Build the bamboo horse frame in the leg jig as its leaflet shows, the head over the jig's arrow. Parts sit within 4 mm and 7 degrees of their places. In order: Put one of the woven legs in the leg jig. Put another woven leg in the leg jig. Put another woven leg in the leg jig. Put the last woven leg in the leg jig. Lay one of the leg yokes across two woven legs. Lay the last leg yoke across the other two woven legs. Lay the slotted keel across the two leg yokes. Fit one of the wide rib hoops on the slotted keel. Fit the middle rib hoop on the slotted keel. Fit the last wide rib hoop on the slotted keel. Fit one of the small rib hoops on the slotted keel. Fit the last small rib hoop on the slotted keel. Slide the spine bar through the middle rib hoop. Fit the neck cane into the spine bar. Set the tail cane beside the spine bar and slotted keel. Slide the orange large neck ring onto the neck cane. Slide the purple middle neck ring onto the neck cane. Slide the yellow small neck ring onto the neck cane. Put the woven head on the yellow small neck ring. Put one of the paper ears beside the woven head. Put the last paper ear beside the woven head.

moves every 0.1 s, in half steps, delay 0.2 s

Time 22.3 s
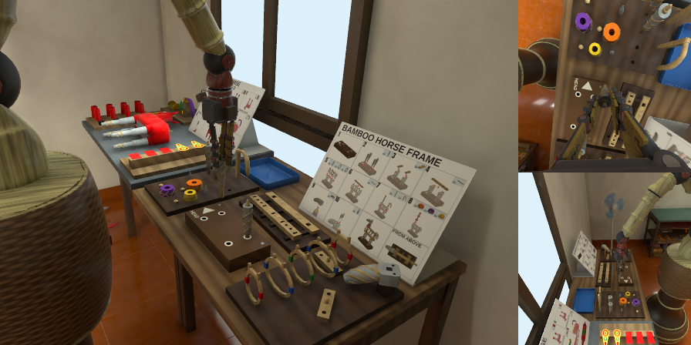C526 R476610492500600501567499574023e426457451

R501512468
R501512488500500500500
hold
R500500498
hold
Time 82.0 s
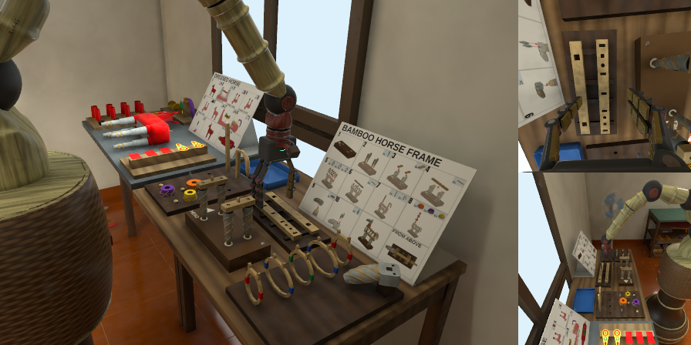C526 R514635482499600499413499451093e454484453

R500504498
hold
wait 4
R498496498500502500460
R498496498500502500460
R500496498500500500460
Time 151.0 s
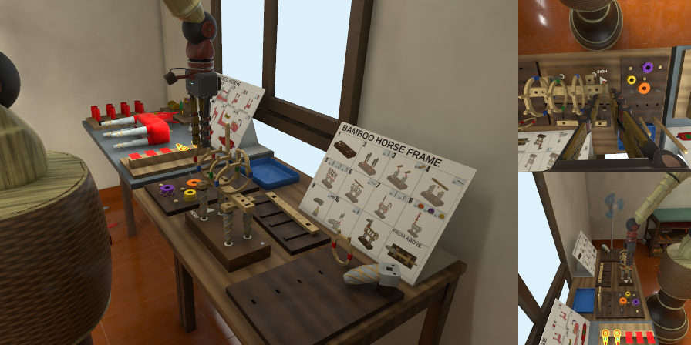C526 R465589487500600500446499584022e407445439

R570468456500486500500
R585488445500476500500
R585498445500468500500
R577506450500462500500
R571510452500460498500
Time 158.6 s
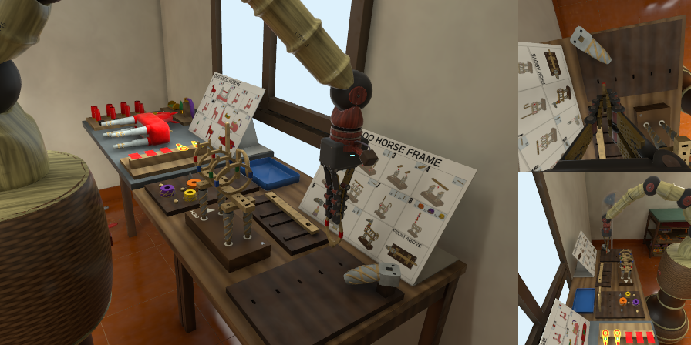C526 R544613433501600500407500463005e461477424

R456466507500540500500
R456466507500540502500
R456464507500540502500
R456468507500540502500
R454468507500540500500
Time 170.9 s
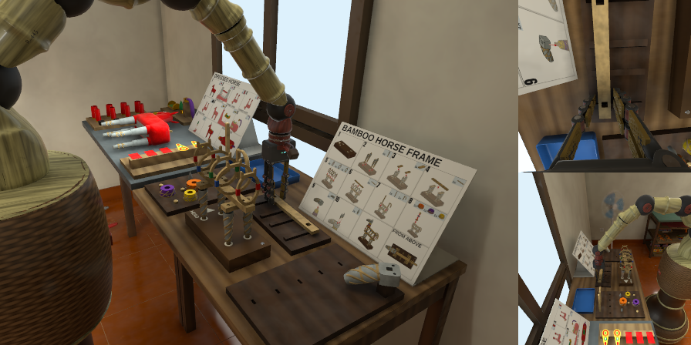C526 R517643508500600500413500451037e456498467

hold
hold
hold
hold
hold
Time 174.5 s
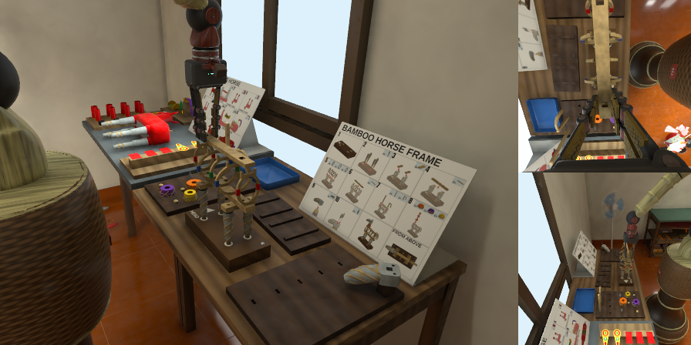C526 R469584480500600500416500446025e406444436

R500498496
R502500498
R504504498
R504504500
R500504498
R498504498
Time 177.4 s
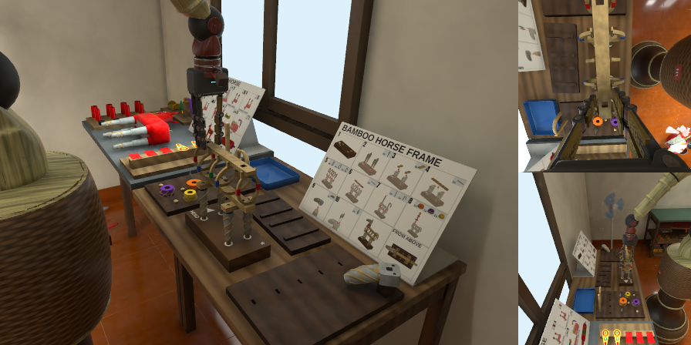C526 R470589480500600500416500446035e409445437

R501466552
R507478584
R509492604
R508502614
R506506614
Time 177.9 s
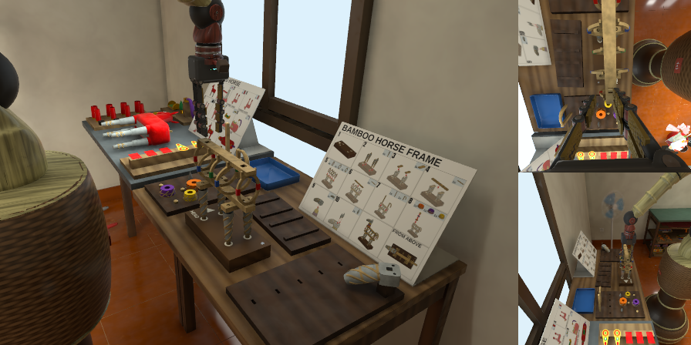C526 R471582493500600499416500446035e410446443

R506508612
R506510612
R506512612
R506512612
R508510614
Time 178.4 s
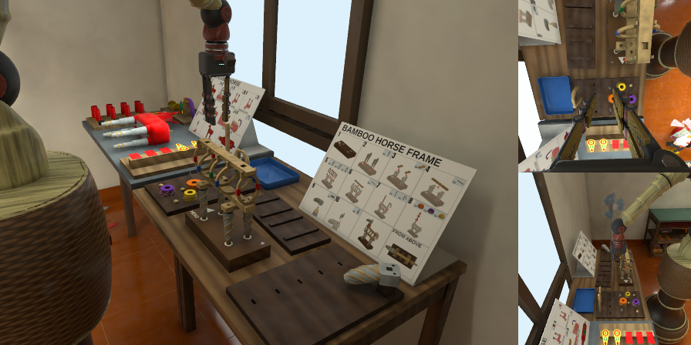C526 R472584522500600499416499446035e417455461

R506512614
R508516612
R507520608
R506524596
R504528578
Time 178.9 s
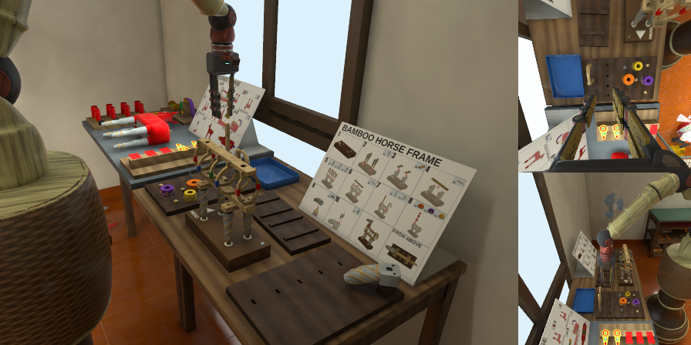C526 R474589552500600498416499446035e422469479

R503526550
R503522526
R501512508
R500504500
hold
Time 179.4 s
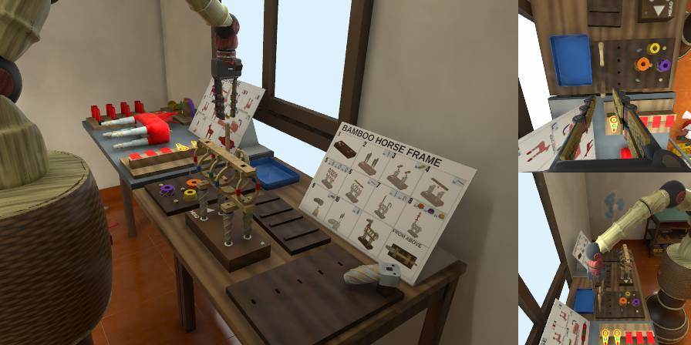C526 R475596567500600499416499446035e424478488

hold
hold
hold
R500496496500498500500
hold
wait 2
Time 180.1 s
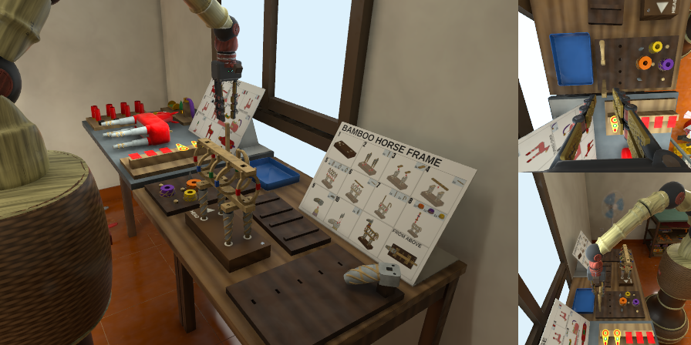C526 R475596567500600500416500445035e424479488

R502510496500500500493
R503524492
R503538492
R502538496
R500532496
R498520496
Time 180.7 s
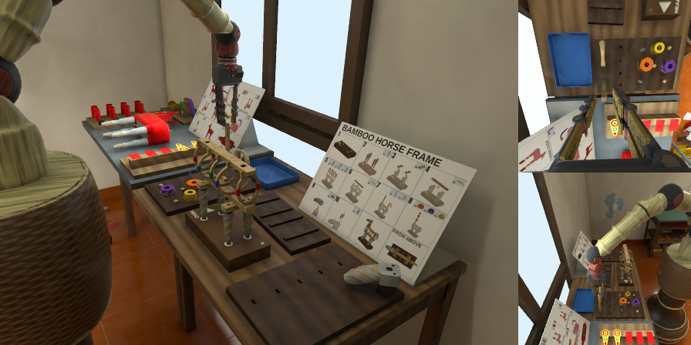C526 R476602566500600499416499445034e426482490

R498508496
hold
hold
R500496496502500500472
hold
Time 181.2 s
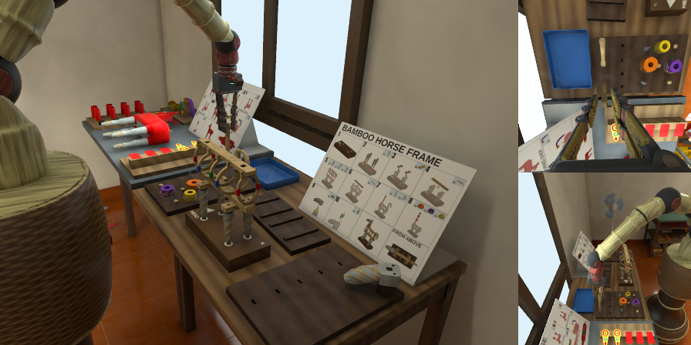C526 R476607566500600499416500445028e426484490

hold
hold
hold
hold
hold
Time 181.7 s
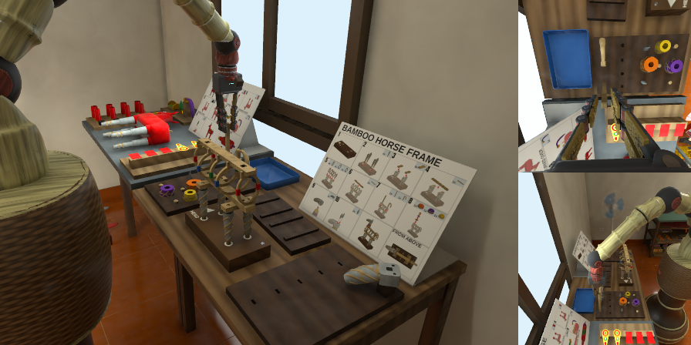C526 R476607566500600500416500445021e426483490

hold
hold
hold
hold
hold
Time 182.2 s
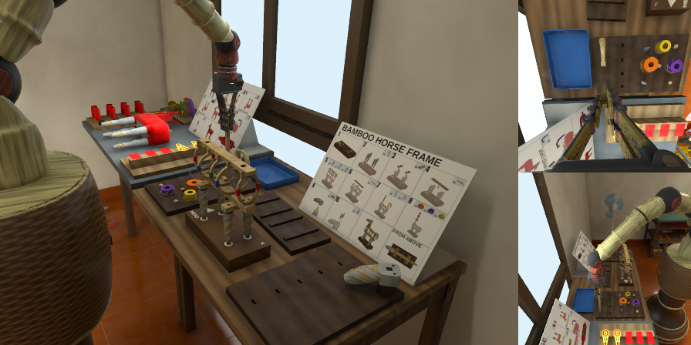C526 R476607566500600500416500445011e426483490

R498494498
R498484498
R498468496
R499446492
R499426486
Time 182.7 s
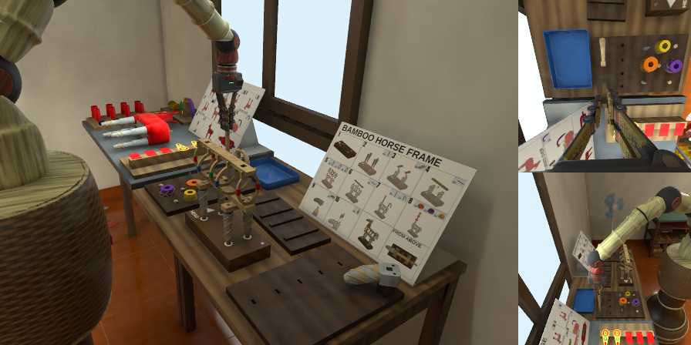C526 R476604566500600500416500445011e425482489

R499410472500506500500
R497402456498512500500
R498410444498524500500
R498424442498534500500
R496440442498538502500
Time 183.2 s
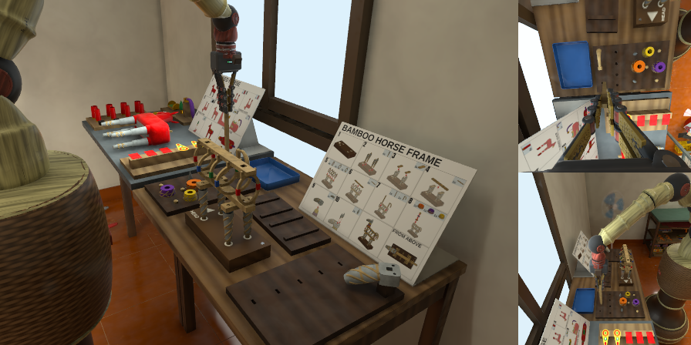C526 R476584559501600500412501452011e421468480

R496446444498540502500
R496452442498540500500
R498454440498540500500
R496456438498540500500
R495456436498540500500
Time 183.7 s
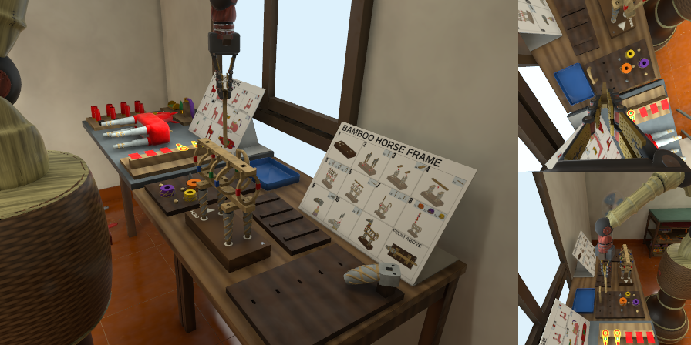C526 R475571545500600500401500485011e417457468

R495458434498538500500
R497460436500538500500
R497462436500540500500
R497460434498540500500
R495460434498540502500
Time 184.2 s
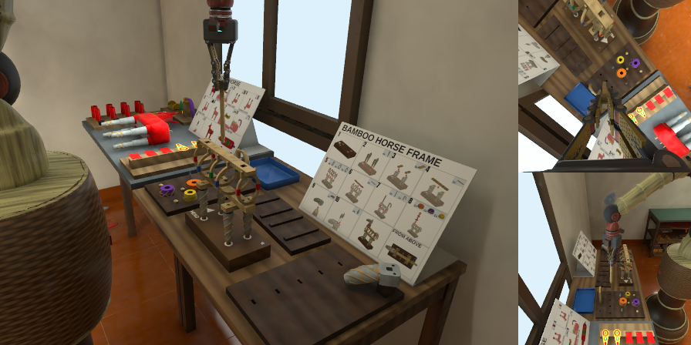C526 R474562529500600500402500519011e412448456

R497460434498540502500
R497462436498538500500
R497460436498538500500
R495462434498540500500
R495460434498540500500
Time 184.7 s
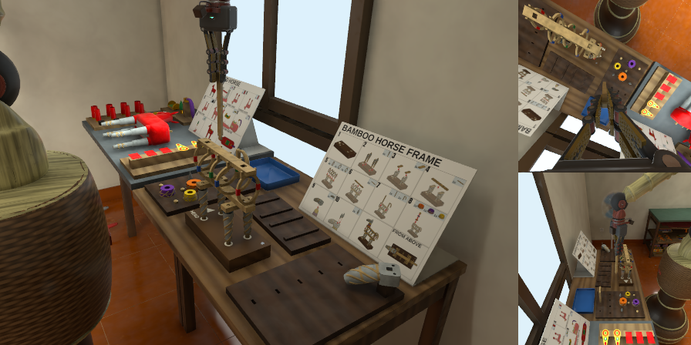C526 R473553513500600500414500551011e406442444

R497462434500538500500
R497462434500538500500
R496462428498536500500
R496460424498532500500
R495466430498522500500
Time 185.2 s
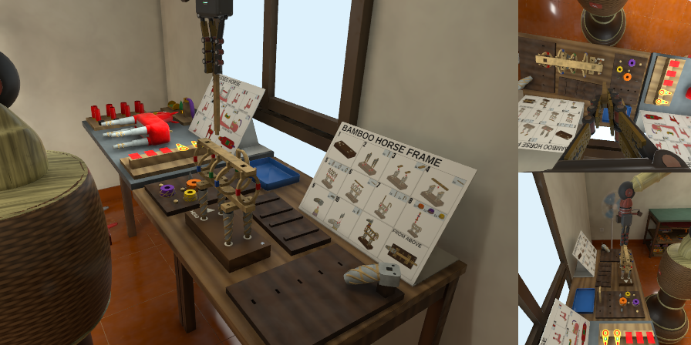C526 R472544497500600500436500577011e398437433

R496476440498512500500
R498494462
R500508482
hold
R500504496
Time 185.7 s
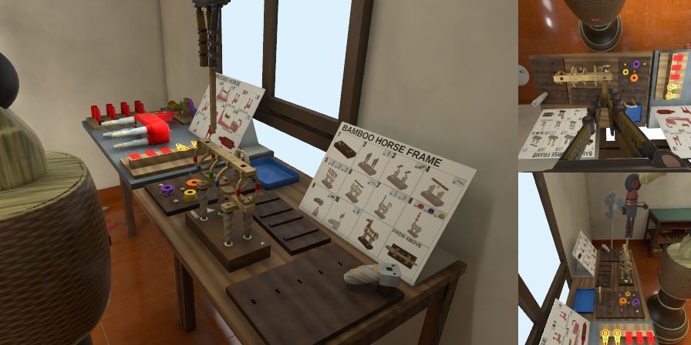C526 R472540485499600499445500583011e393435427

hold
hold
hold
hold
hold
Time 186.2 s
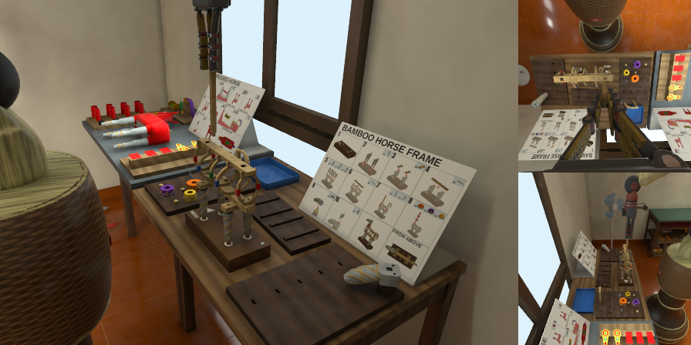C526 R472541485499600499445500583011e393435427

hold
hold
R498496496
R495498494
R491500493
R489502491502500500500
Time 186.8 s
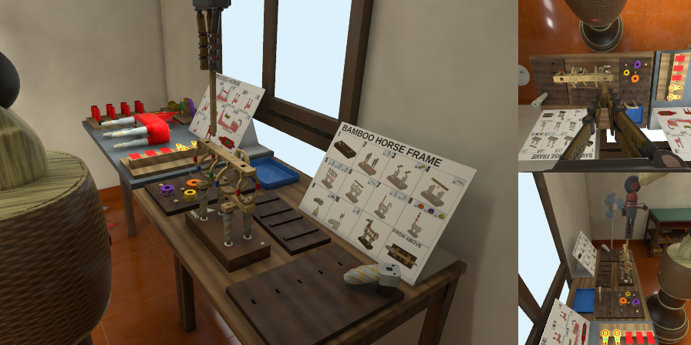C526 R472541485499600499445500583011e393435427

R489502491
R489502491
R491502491
R491502491
R491502491
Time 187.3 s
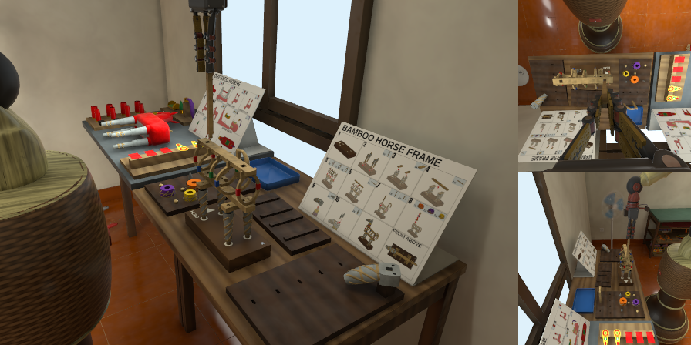C526 R469542483500600500445500583011e391435425

R491502495
R496500496
R498500496
R500502496
R500506496
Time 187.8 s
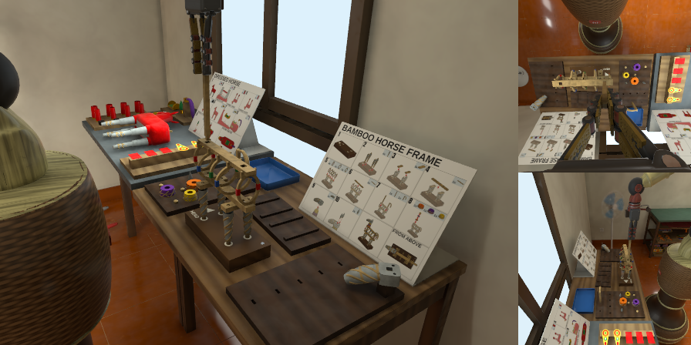C526 R468543483500600500445500583011e390435425

R500508496
R500508496
R500508496
R498508498
R498510498
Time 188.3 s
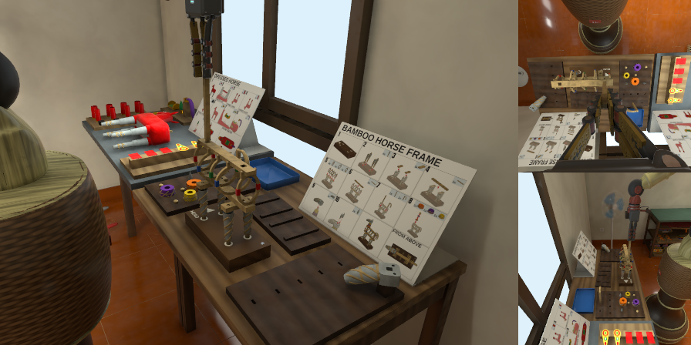C526 R468546483499600500445500583011e391435425

R500510496
R500510496
R500508496
R500508498
R500508496
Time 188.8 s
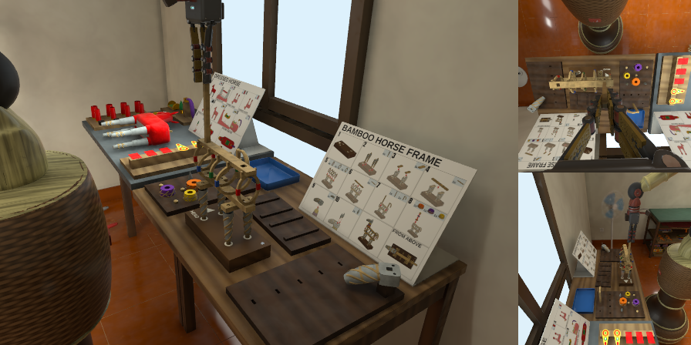C526 R468549483499600500445500583011e392436426

R498510496
R498510496
R500510496
R500508496
R500508496
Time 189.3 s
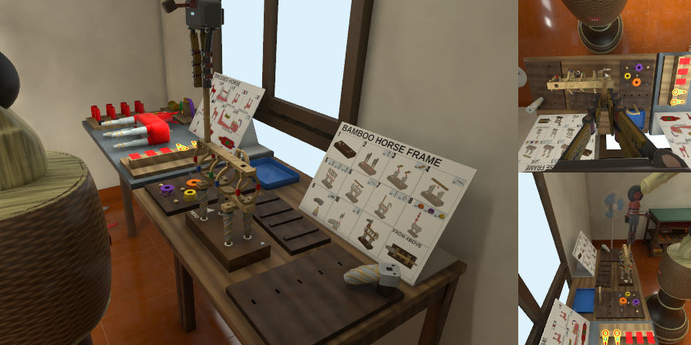C526 R468552483499600500445500583011e393436427

R498508498
R498510496
R500510496
R500510496
R500508498
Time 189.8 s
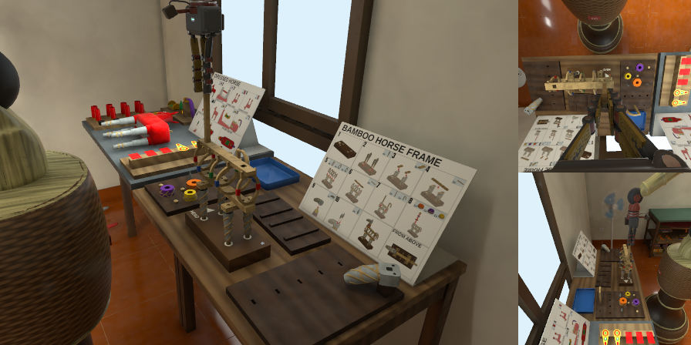C526 R468555482499600500445500583011e394437427

R500508498
R500508496
R498510496
R498510496
R500510496
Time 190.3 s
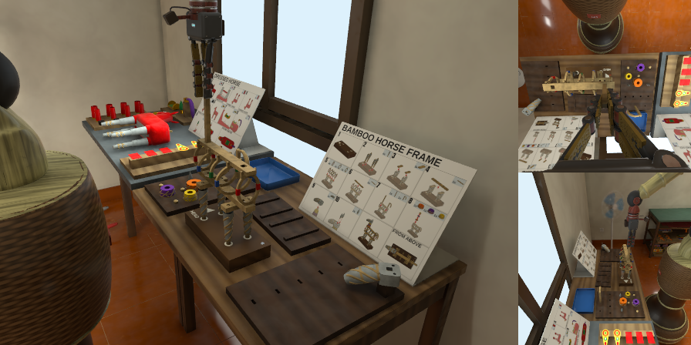C526 R468558482499600500445500583011e395437428

R500508496
R500508496
R500508498
R500510498
R500510498
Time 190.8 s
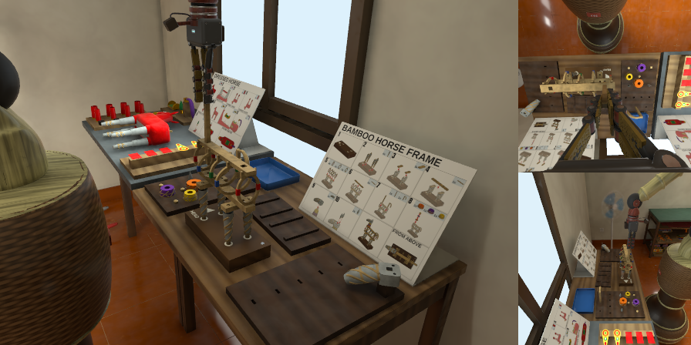C526 R468561482499600500445500583011e397438429

R498510496
R498508496
R498506496
R500502496
R500500496
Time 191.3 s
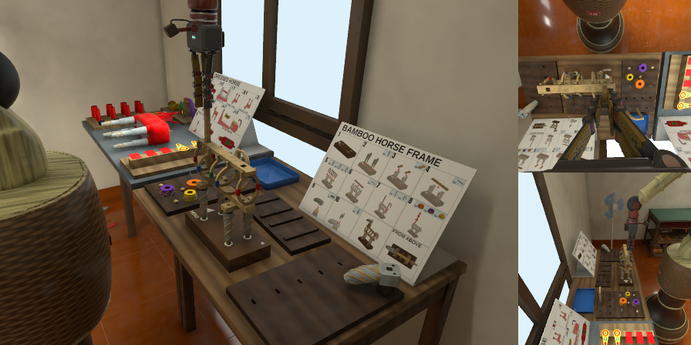C526 R468564482499600500445500583011e398438430

hold
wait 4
R500498498
R498500500
hold
R498500498
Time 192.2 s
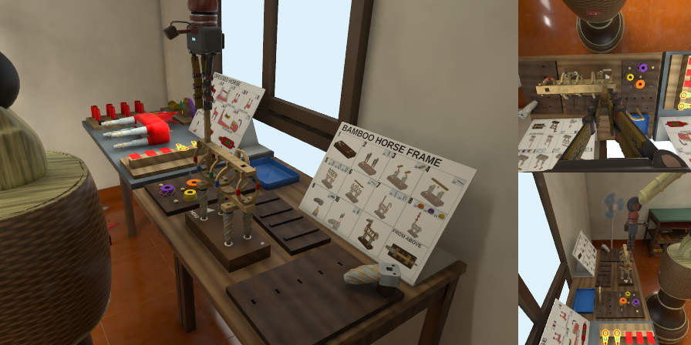C526 R468565483499600500445500583011e398439430

R500502496
R500506496
R500508498
R498510498
R498508496
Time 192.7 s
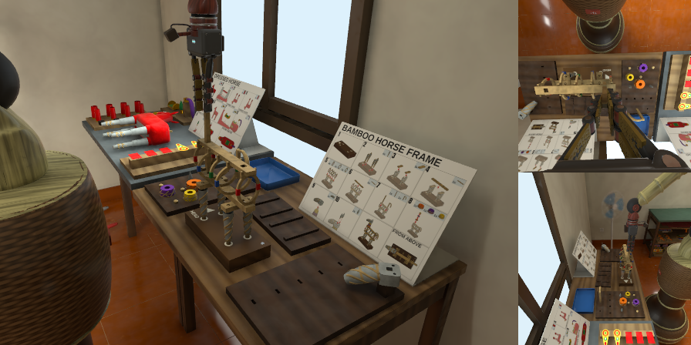C526 R468567483499600500445500583011e399439431

R498508496
R500508496
hold
hold
hold
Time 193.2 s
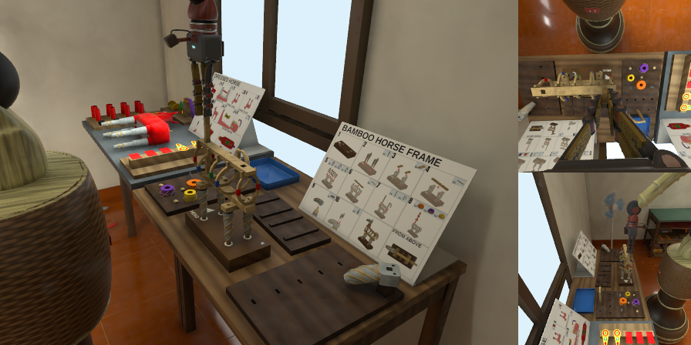C526 R468570483499600500445500583011e400440432

hold
R500498498502500500517
R500498498
hold
hold
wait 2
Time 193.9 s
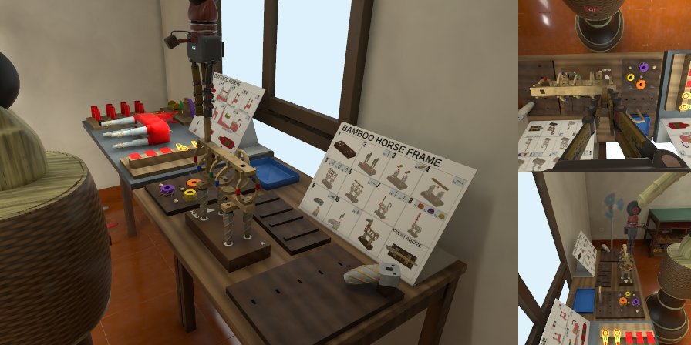C526 R468570483499600500445499583012e400440431

hold
hold
R500486496
R500468496
R500446500
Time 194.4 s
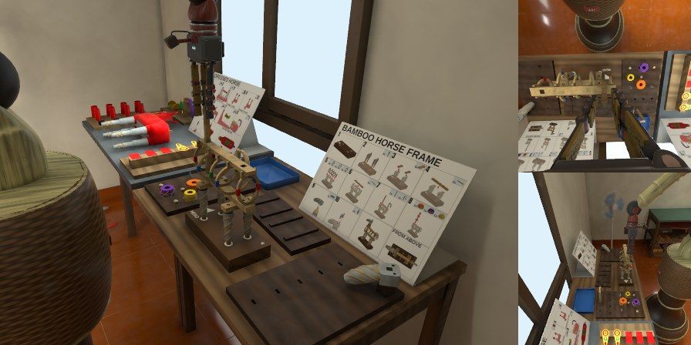C526 R468570483499600500445499583028e399440431

R500434504
R504442520500502500500
R513470543500506500500
R516500561498514500500
R519524566498526500500
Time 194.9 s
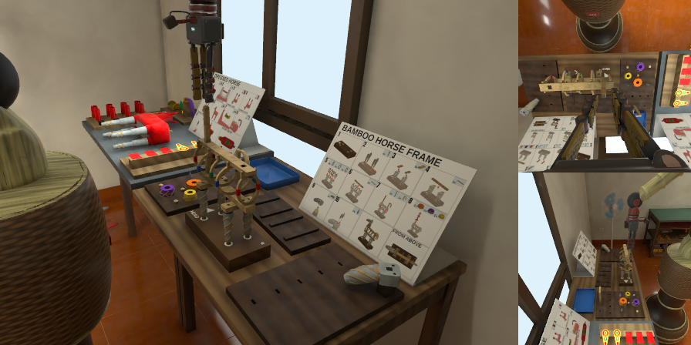C526 R468557485500600501446499584028e397438430

R517532563500536500500
R514534555502540500500
R511532549502540500500
R511532549502540500500
R513534551502540498500
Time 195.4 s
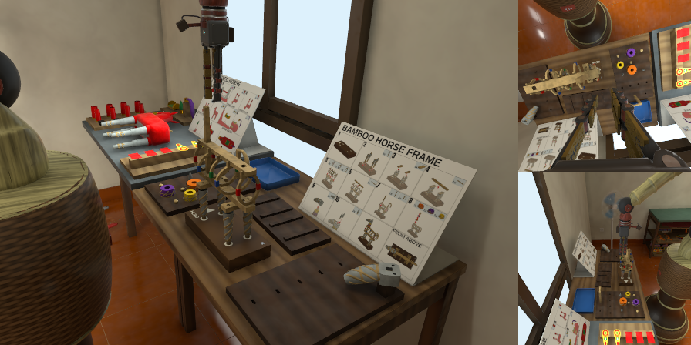C526 R473564502499600499469501595028e407443442

R513534551502540498500
R513534549502540500500
R513532549502540500500
R513532549502540498500
R511532549502538498500
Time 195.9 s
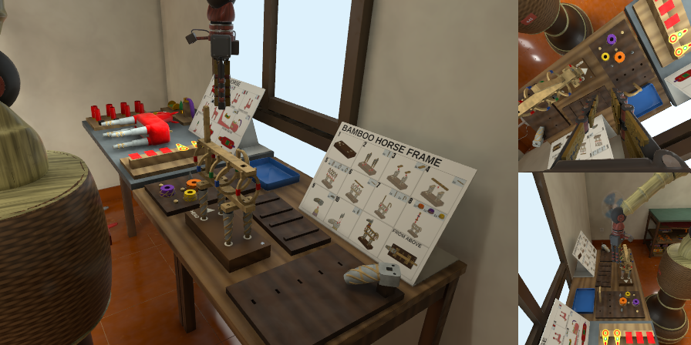C526 R476573515499600500504500600028e414450453

R511532549502538500500
R511532551502540500500
R513534551500540500500
R513534549500540498500
R513534549502538498500
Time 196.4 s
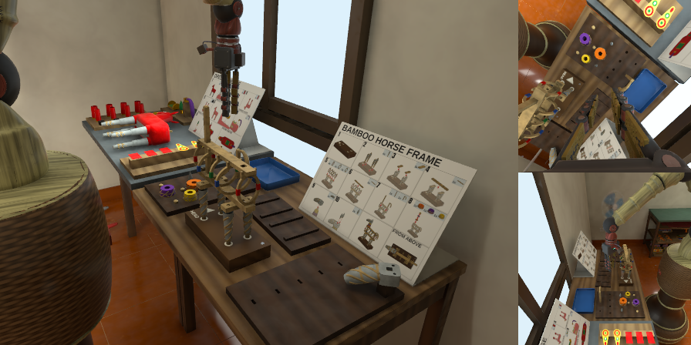C526 R480582529500600500538500593028e421458464

R513532549502538498500
R513534547502540500500
R513540545502540500500
R510548541502538498500
R510558539502536498500
